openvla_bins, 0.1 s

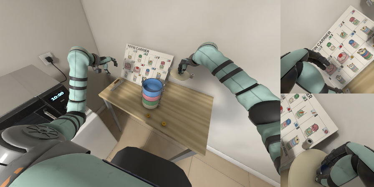R 256 -141 597, -10 61 79, 6 -79 61, 20, tips 12 21 104, 18 53 105, 4 54 105. L -174 -153 585, 17 43 89, -50 81 -29, 56, tips 13 -5 104, 18 -73 105, 3 -74 105. Base. Head 20 47. Camera 592, -1 -66 -76

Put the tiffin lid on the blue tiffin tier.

111 130 120 127 129 129 16 128 128 128 128 128 128 128 128 128 128 128 128 128 128 128 177 128 128 128 128 128 128 128 128 128 128 128 128 128 128
